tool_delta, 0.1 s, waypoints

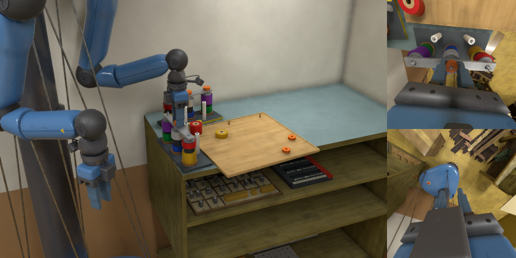R -253 684 932, 0 100 0, -47 0 -88, 30. L -62 672 1377, 0 100 0, 34 0 -94, 30. Base. Camera 808, -1 46 89, 100 1 0

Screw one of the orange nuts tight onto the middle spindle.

R500500500500500500500 L499499500500500522511 B500500500
